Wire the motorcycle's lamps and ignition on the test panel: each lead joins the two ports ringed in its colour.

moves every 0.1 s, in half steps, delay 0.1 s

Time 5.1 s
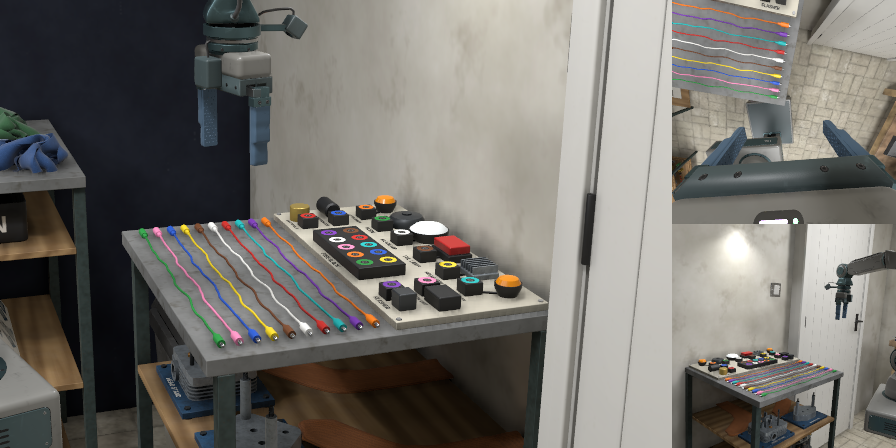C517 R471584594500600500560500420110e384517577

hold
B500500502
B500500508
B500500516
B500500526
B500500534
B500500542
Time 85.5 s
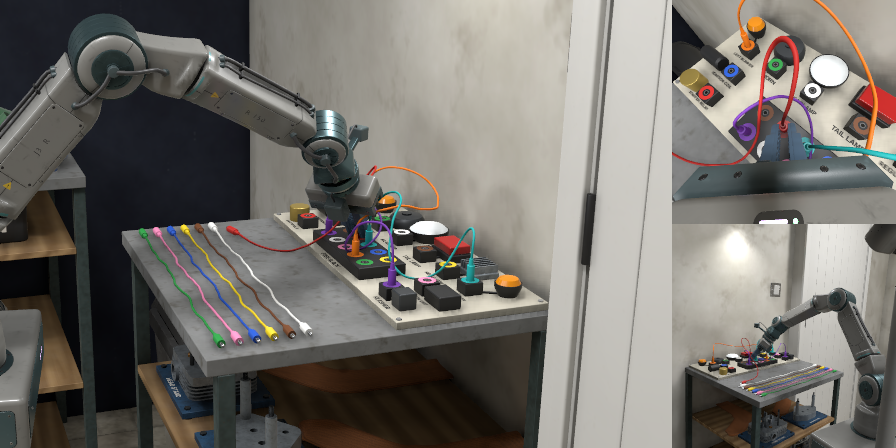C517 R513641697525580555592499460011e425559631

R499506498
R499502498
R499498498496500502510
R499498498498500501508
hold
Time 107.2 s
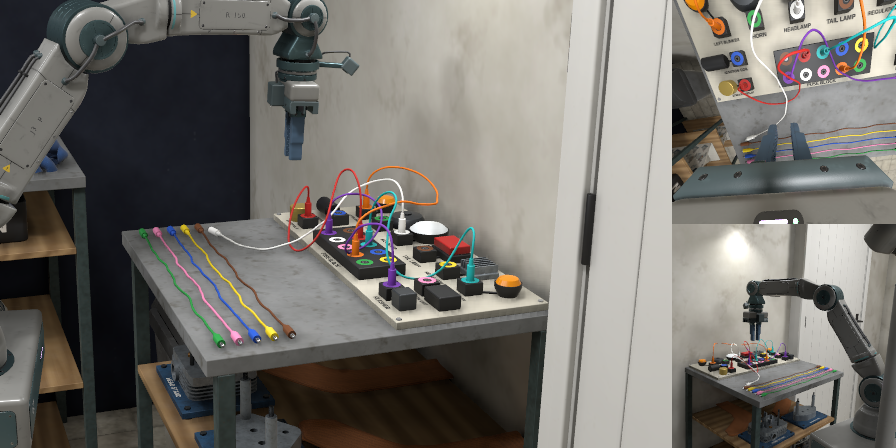C517 R480613705485599499517501402019e414558659

R422536545500576561500
R425542546507576562500
R426546545518578561500
R430550543526576559500
R433558539532574553500
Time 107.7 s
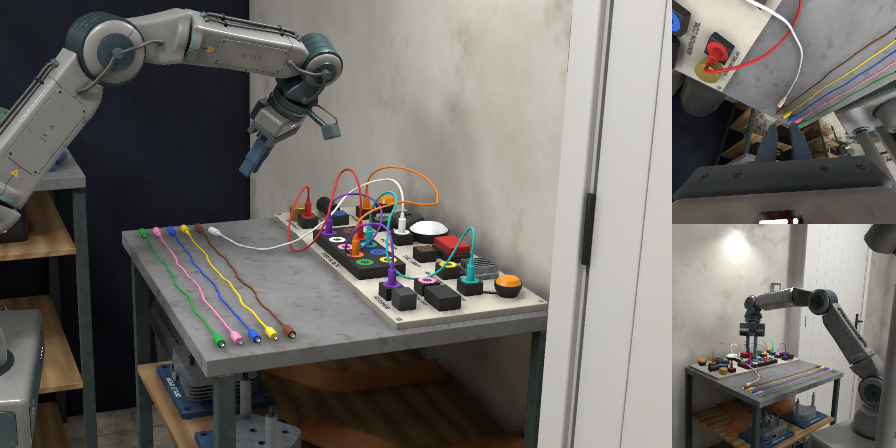C517 R463622715447581525458501409019e418560658

R438566537532568544500
R448572529524548528500
R460574523515526515500
R476562515505510506500
R489546506501504502500
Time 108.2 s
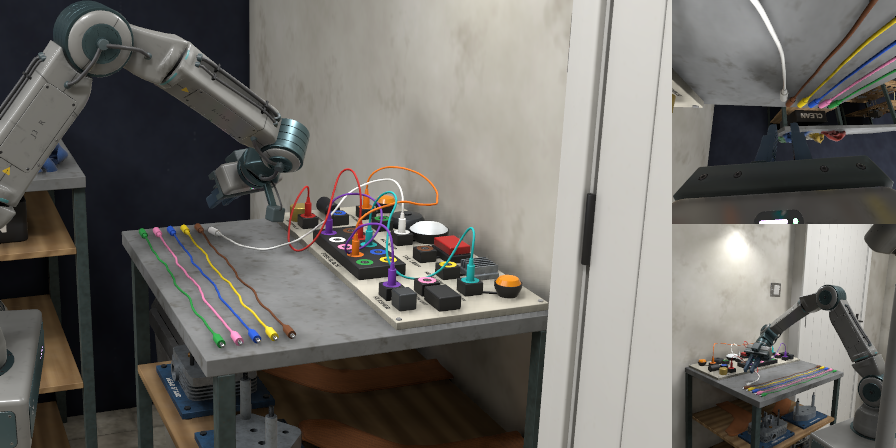C517 R449640723446557562424500434019e416556651

R498522501
R500510500
hold
hold
hold
R499510498500506500500
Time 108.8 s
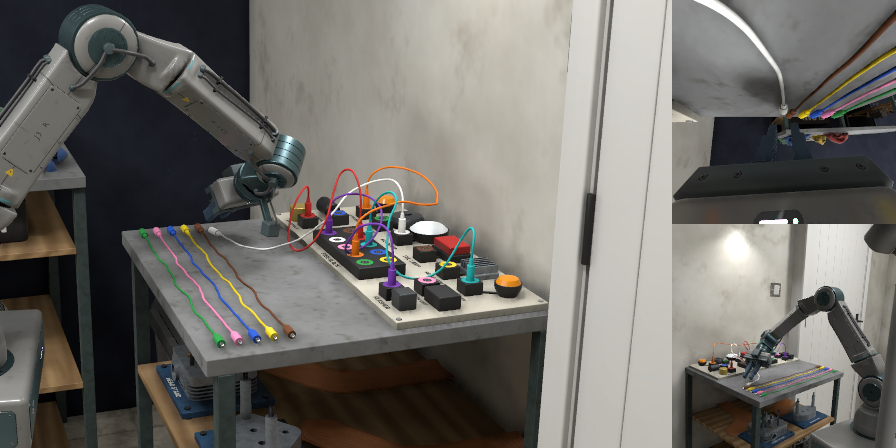C517 R449643723447557562424500435019e417557652

R498520496500512500500
R498528496500510500500
R499528498
R501524502500502500500
R500514500
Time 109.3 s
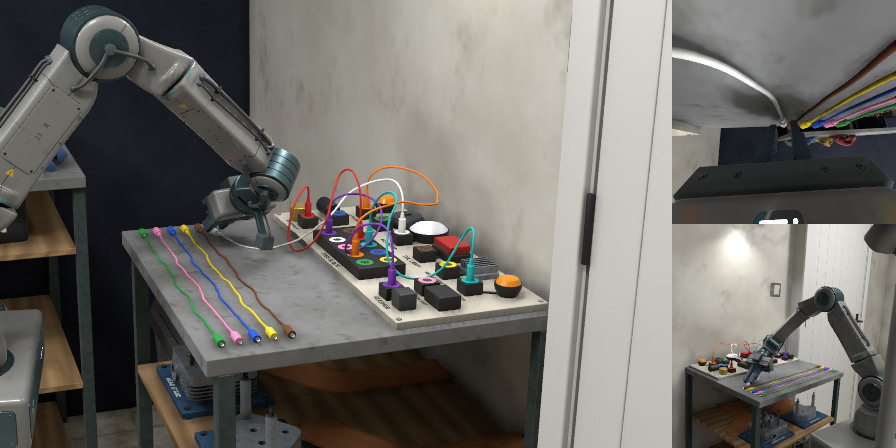C517 R449649722450557565420500439019e418558652

R500506500
hold
hold
R500500500500500500482
hold
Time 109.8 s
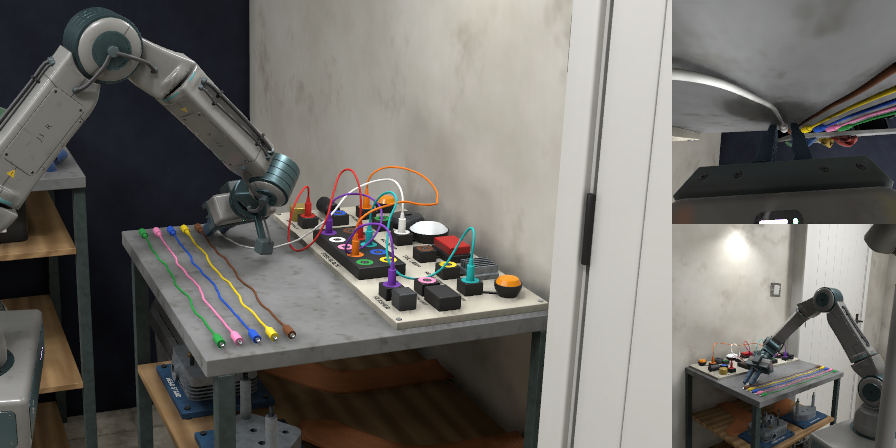C517 R449649722451557565420500440019e419558652

hold
hold
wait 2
R503484496
R505466493
R509442486495500496500
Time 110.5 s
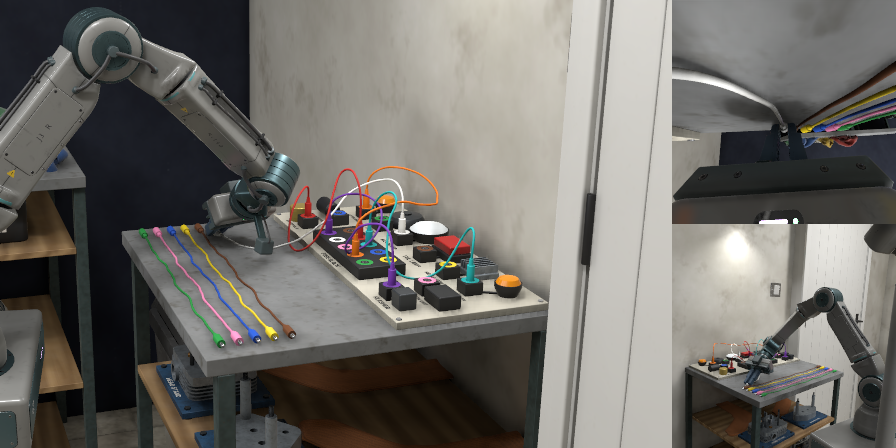C517 R449648722451557565420500440011e417557651

R516428483486498491500
R528418481464498474500
R542418476442500458500
R558426472429500446500
R573438467425498442500
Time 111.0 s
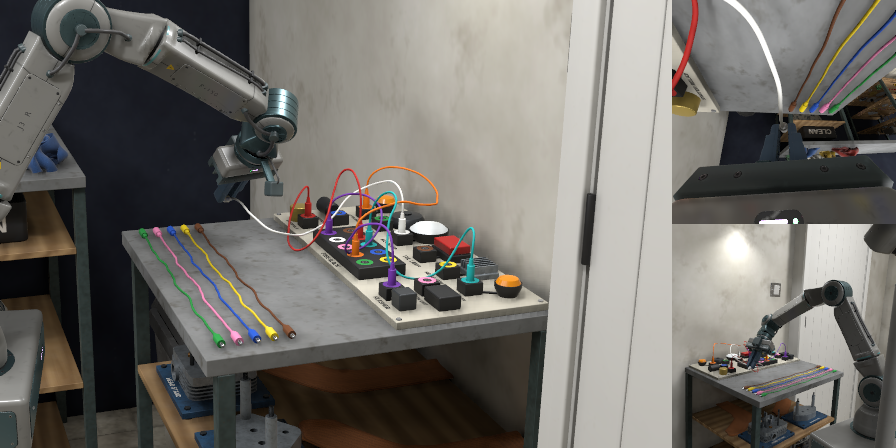C517 R455631718461578550421499439011e406550650

R584454466429486440500
R583464464435470439500
R582478458440456441500
R579484452445446438500
R579492448453442434500
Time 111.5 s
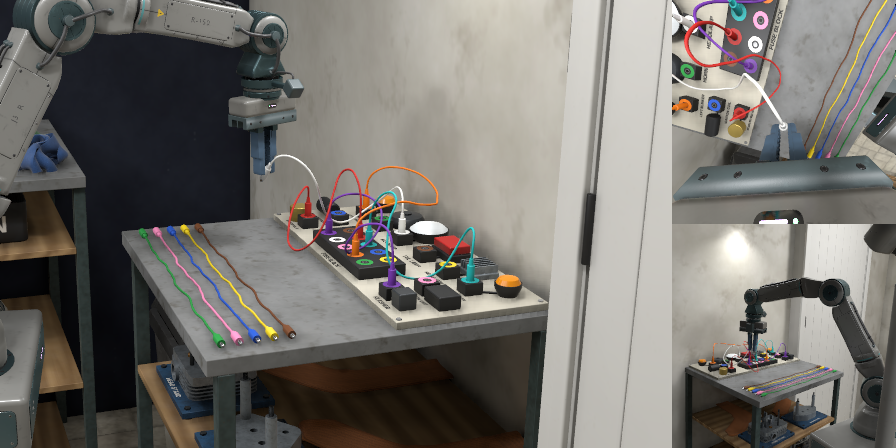C517 R476619708512599490437501423011e398550660

R579502443462440436500
R583526443478432453500
R586550449489430474500
R574566464496448488500
R553572484498472496500
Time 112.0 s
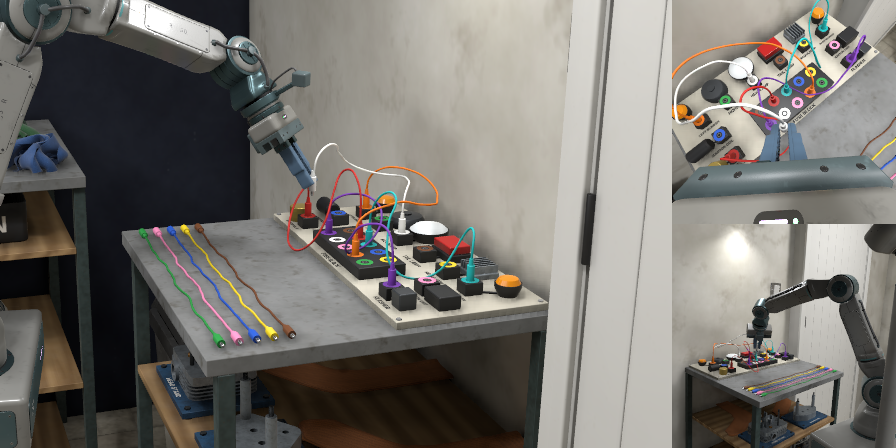C517 R497624695557582492486499401011e394547654

R530562500
R518544504
R508522503
hold
hold
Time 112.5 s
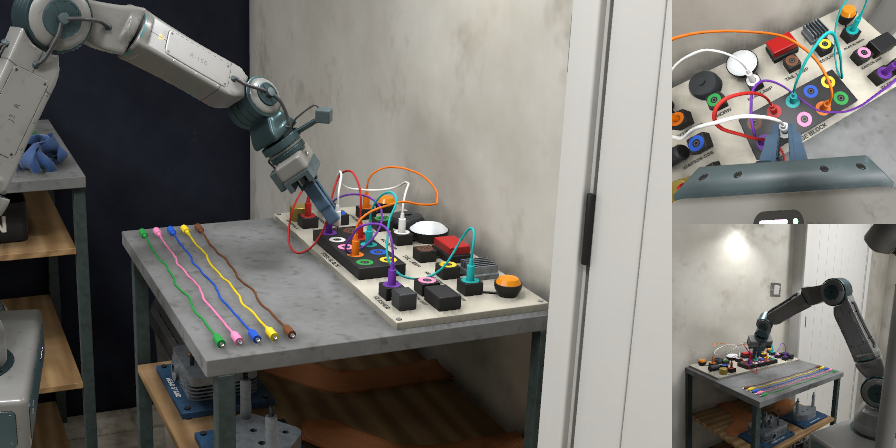C517 R503636695558581495494499400011e400550657

hold
hold
hold
hold
R499508498503500501500
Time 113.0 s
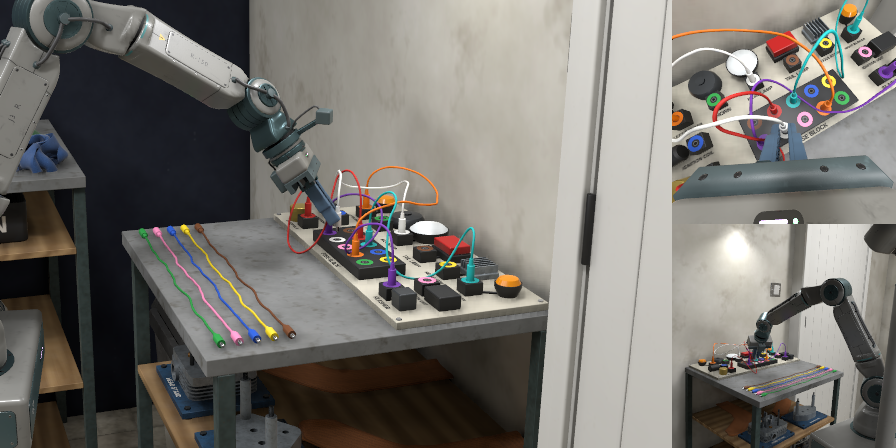C517 R503636695558581495494499400011e400550657

R500514496
R500518496
R499518498
R498520501
R500520500
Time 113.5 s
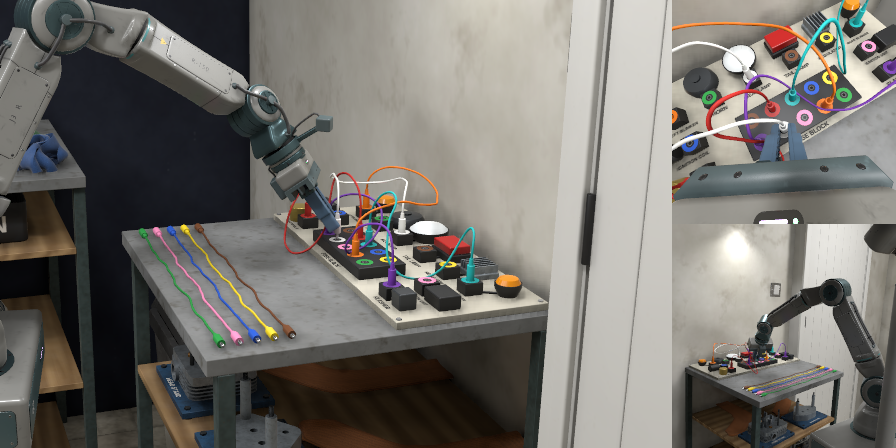C517 R503639694558582496494500400011e400550658

R500524500
R500528500
R497528499
R500530500
hold
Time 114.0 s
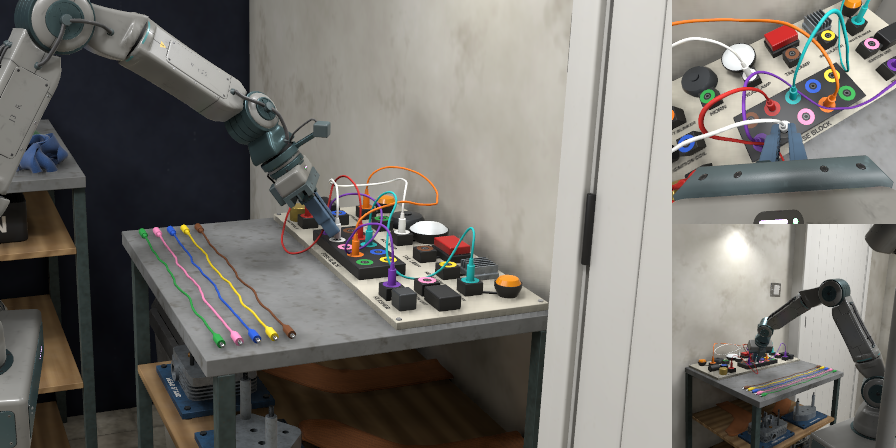C517 R503641694560580497494501400011e400551659

hold
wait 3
R499512498
R497504499
R497500499
R497498499500500504510
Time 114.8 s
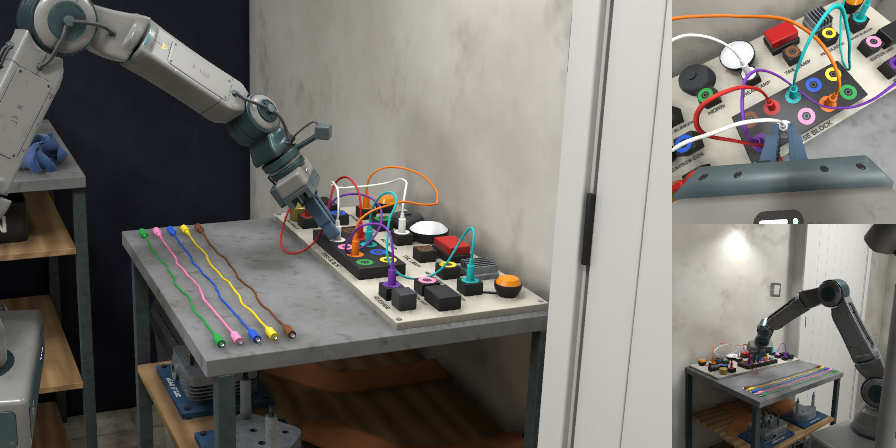C517 R503642694558581497494500400011e401551659

R497498499501500502507
hold
hold
R500498500
R491488500
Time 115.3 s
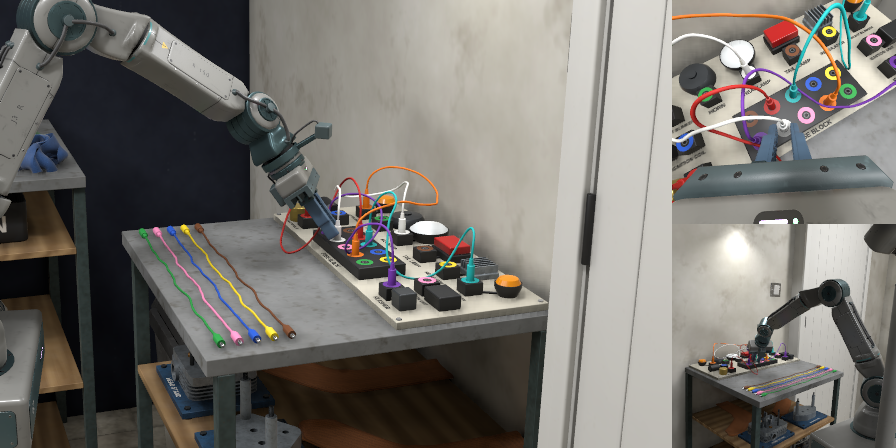C517 R502641694558582497494501400018e401551659

R480472501
R466452500
R455434496
R442416487
R432404477499496503500
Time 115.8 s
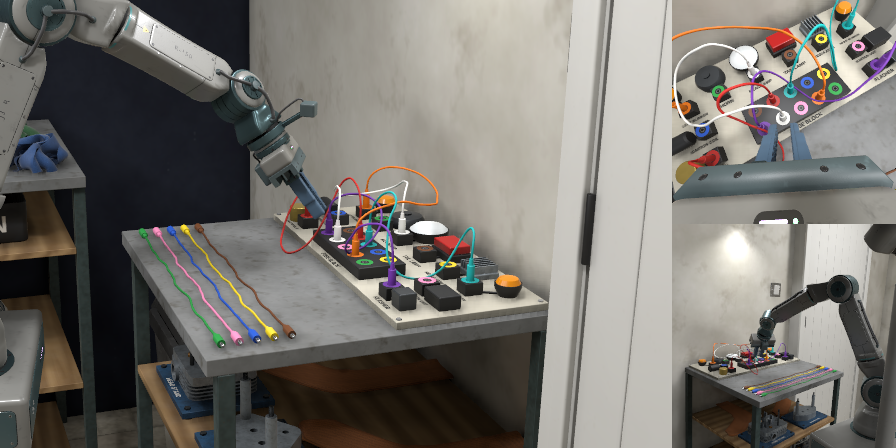C517 R493628693558582497494501400018e391545651

R438410449498482514500
R452430421497466529500
R475464409494454541500
R490490415492446545500
R502508418489438548500
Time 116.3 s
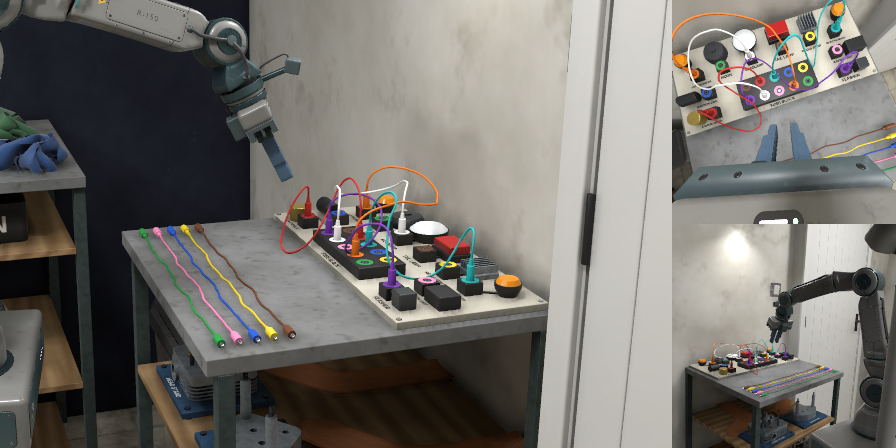C517 R483613676536593507524499403018e383540637

R505514410481432550500
R506518402472428550500
R506522402464426548500
R506524402459426543500
R507526404454426537500
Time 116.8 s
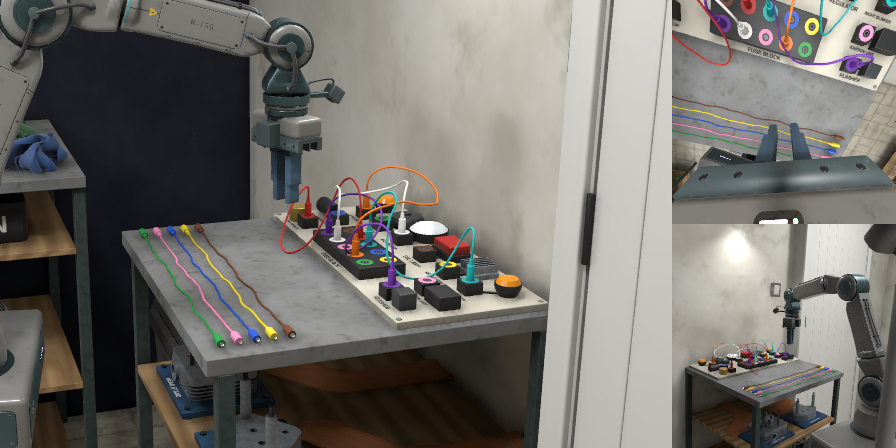C517 R485618652493599491576499435018e403547640

R508526406449428531500
R509528408445428524500
R509530410441426517500
R509532412439424509500
R510538414439424500500
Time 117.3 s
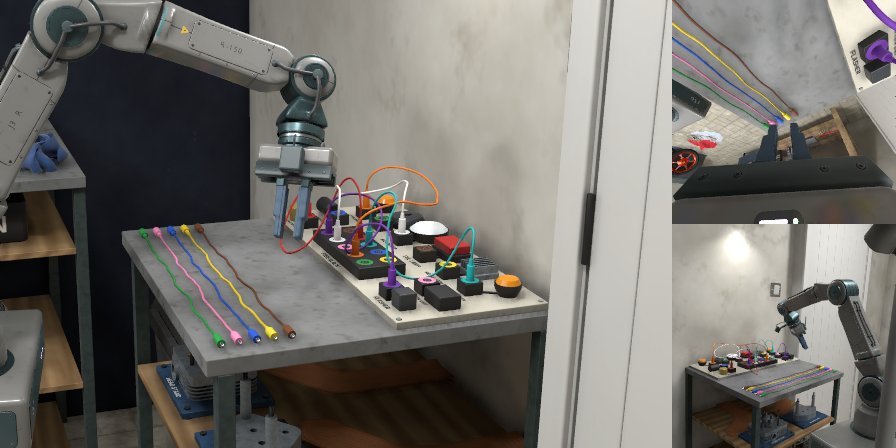C517 R487625629496581442600500494018e407549643

R508544415443428494500
R505552423455440492500
R504560437474462493500
R502560456488482495500
R503550476
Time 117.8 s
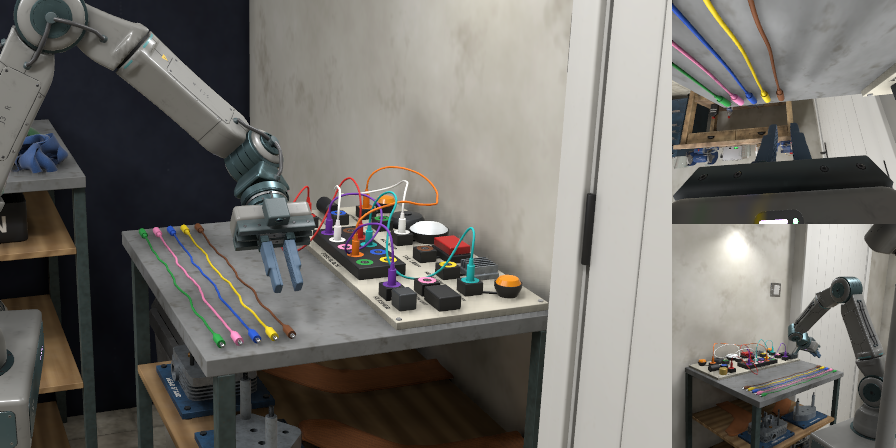C517 R488639611528558424594500535018e404548644

R500534491499498498500
hold
R500504500
hold
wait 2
R503510501500498500500
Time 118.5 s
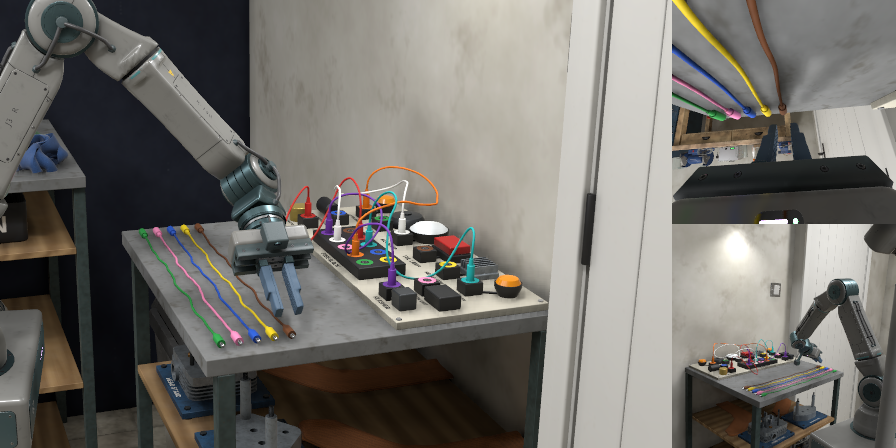C517 R488643609530558424593500536018e406549645

R505522502500496500500
R504530500
R502530499
R500522500
R500514500
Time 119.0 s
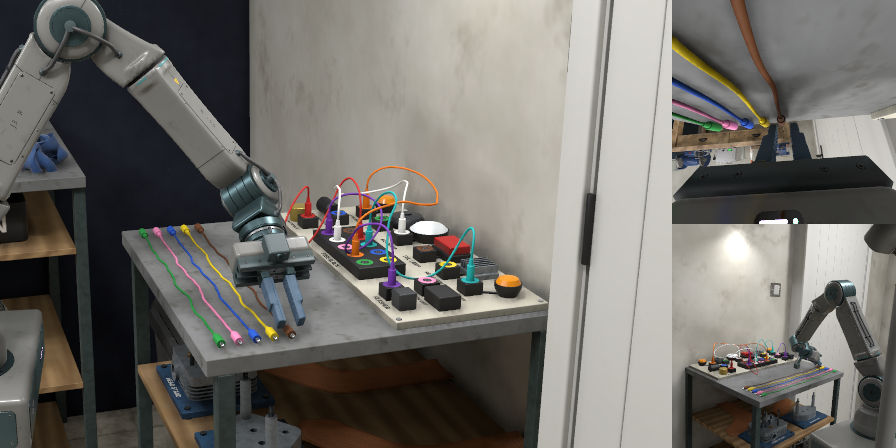C517 R489649609531558424593500538018e410551646

R500506500
hold
hold
R500500500500500500482
hold
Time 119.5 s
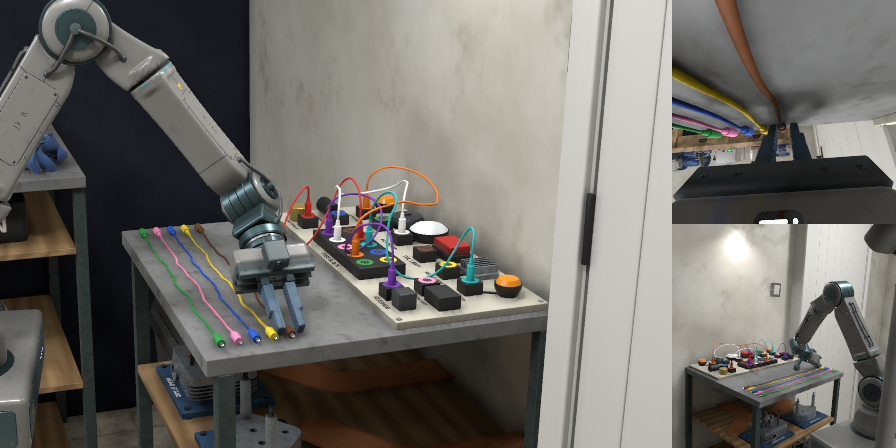C517 R489650609531557424593500538016e410552646

hold
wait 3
R500488500
R500470500
R502444499
R505424502501500502500
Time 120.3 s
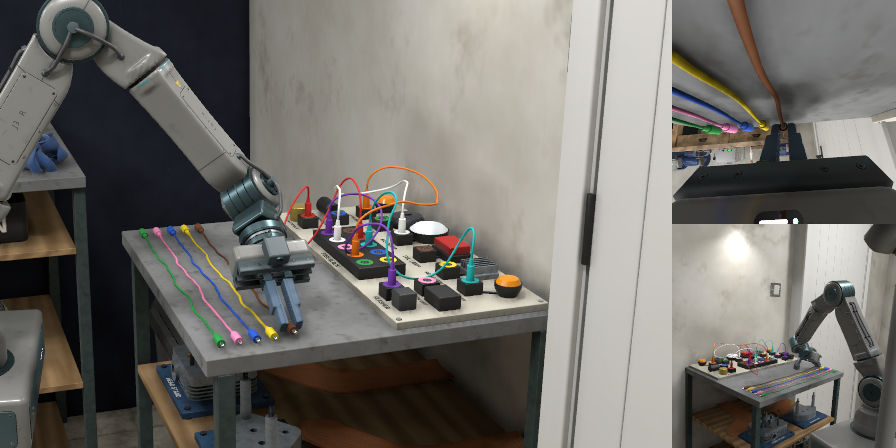C517 R489647609531557424593500538011e409551646

R513404507512500505500
R520390512523502510500
R533388524542502516500
R547396543557500522500
R564416568565498525500
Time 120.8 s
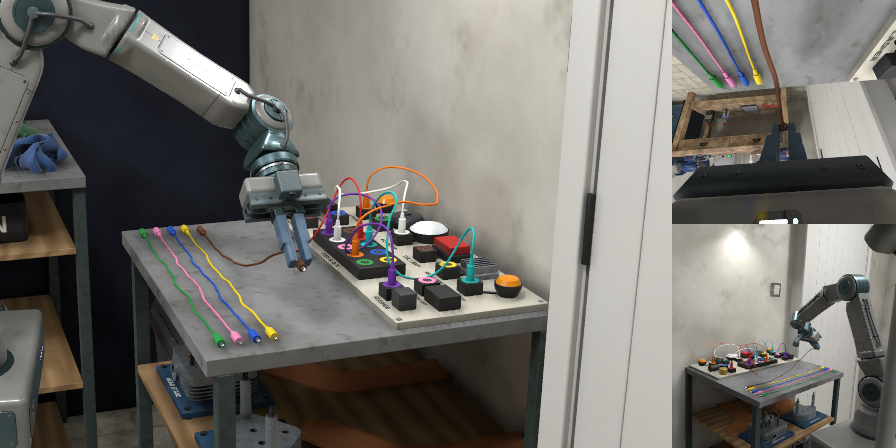C517 R493623612526571434593500537011e399545638

R575436589570500527500
R578462608572512526500
R576478616575526522500
R571494623575540520500
R566504623575550515500
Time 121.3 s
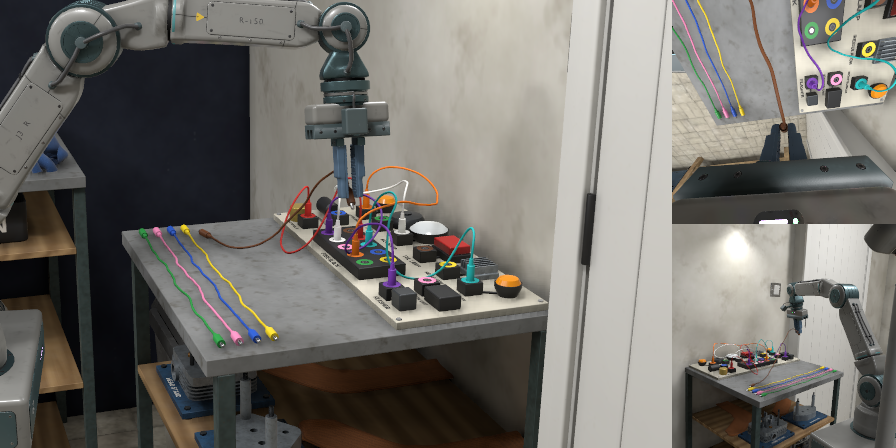C517 R512607638503600492597499526011e426560634

R563514625576554508500
R560522624573554503500
R562538623565556496500
R565558617551556494500
R559578600530548493500
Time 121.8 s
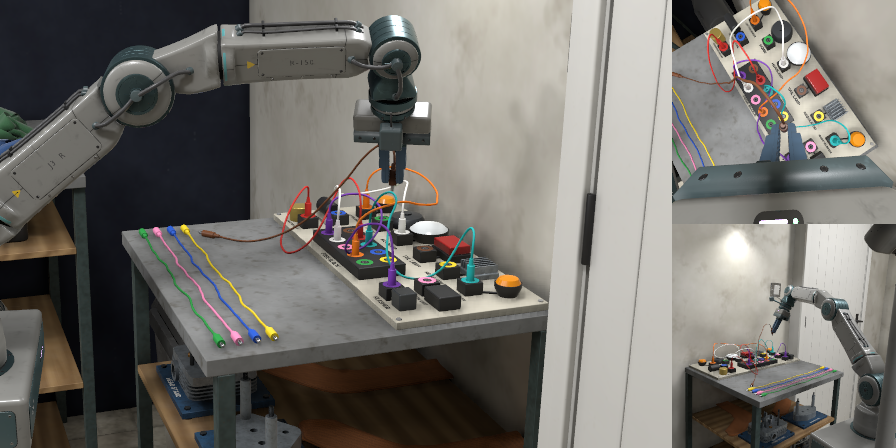C517 R526611666507588546599500485011e435569630

R549590578512534496500
R537592550502520499500
R526582529
R518562513
R511544508
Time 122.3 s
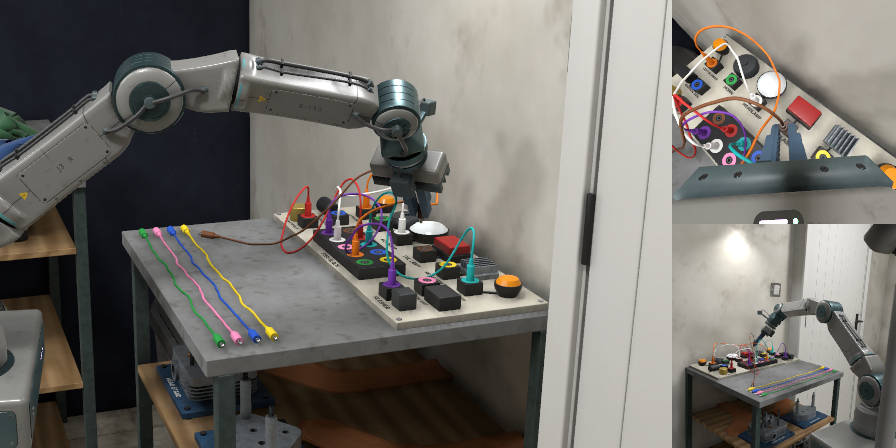C517 R538632684522581554592501460011e439574636

R505524504
hold
hold
hold
hold
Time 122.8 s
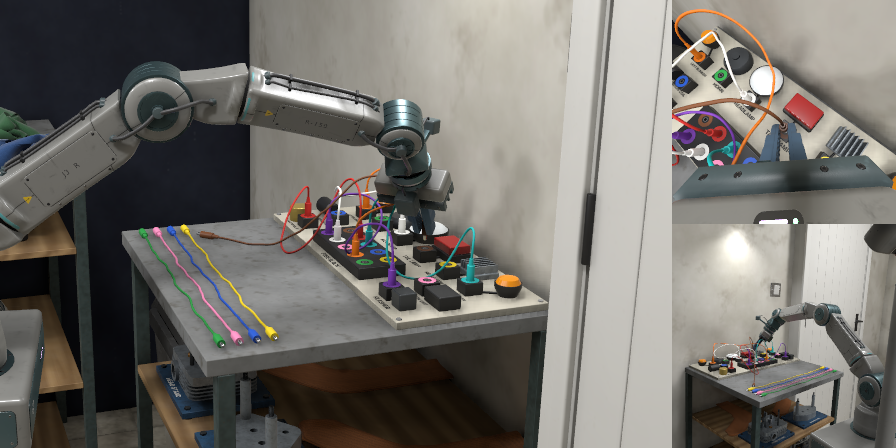C517 R539636685522581554592501460011e440575636

hold
hold
hold
R500502500
R499508498
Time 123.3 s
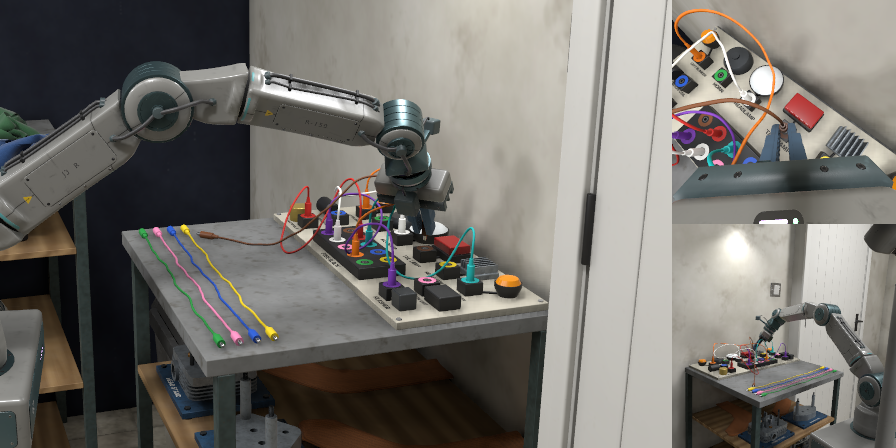C517 R539636685522581554592501460011e440575636

R499514498
R499518498
R500518500
R500520500
R500520500
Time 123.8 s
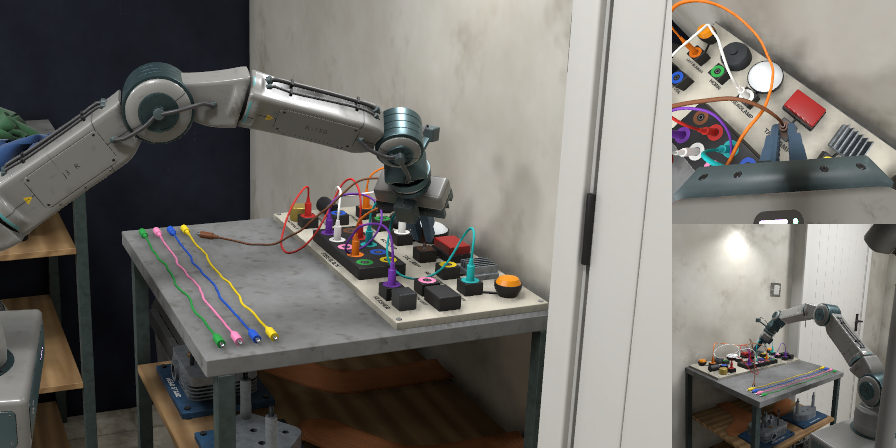C517 R539639685522581554592501460011e441576636

R500526500
R499534498
R499534498
R499534498
hold
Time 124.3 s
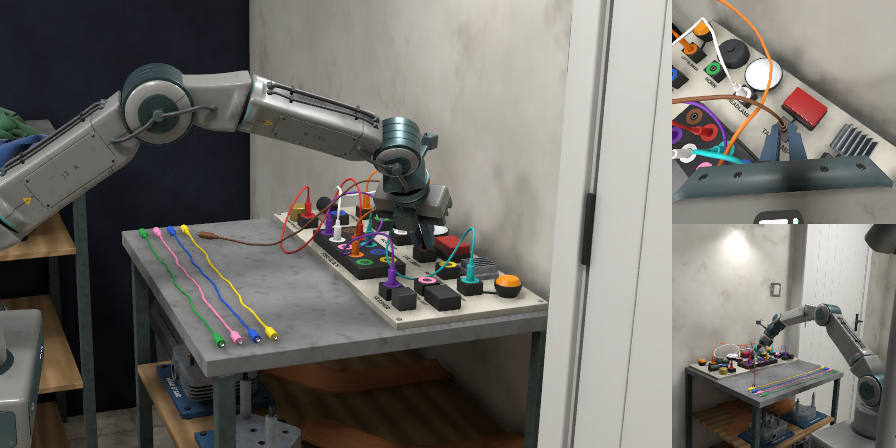C517 R539642685524580555592500460011e441576635

hold
hold
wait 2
R497516499
R497506499
R497502499
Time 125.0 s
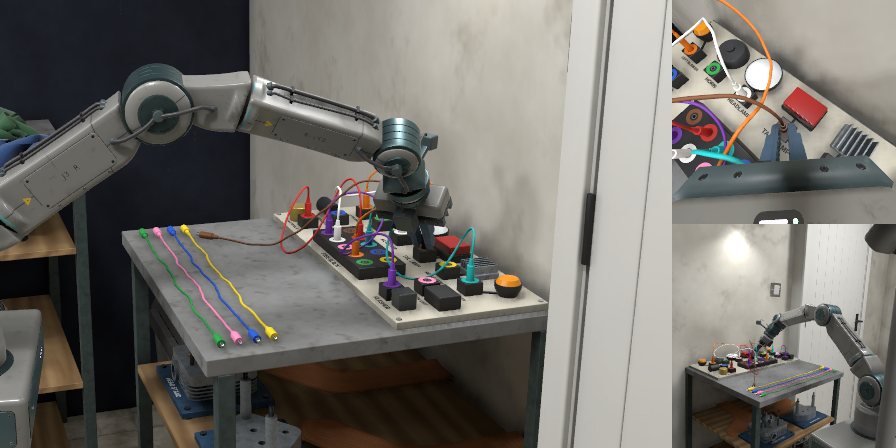C517 R539642685524580555592500460011e441576635

R497498499499500503510
R497498499498500501508
hold
R500500500
R501498497
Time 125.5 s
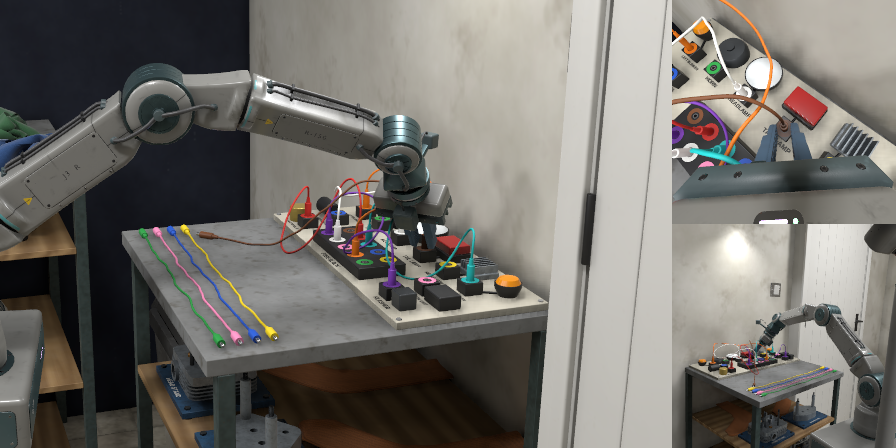C517 R539641685523581554592500460019e441576635

R496488493
R492474484
R484454470
R477436460
R463418454e455448483
